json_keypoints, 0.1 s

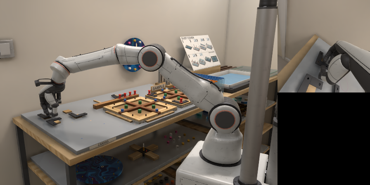R 868 146 865, 0 0 -100, 96 -30 0, 5, tips 24 46 155, 26 84 158, 9 62 105, -14 57 93, -30 55 85. Base. Camera -116 979 1312, 48 -84 -26, -87 -49 -1
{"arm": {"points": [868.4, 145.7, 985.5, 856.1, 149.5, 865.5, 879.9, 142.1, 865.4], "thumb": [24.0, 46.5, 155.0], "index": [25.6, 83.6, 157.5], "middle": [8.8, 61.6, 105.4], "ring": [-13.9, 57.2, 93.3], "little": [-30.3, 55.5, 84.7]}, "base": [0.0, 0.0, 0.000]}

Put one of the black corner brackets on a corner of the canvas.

{"arm": {"points": [868.1, 146.3, 989.2, 858.1, 149.3, 869.2, 877.2, 143.4, 869.1], "thumb": [25.0, 51.5, 152.1], "index": [26.6, 77.6, 153.5], "middle": [8.8, 61.6, 102.4], "ring": [-13.9, 57.3, 90.3], "little": [-30.3, 55.5, 81.7]}, "base": [0.0, -0.1, 0.000]}
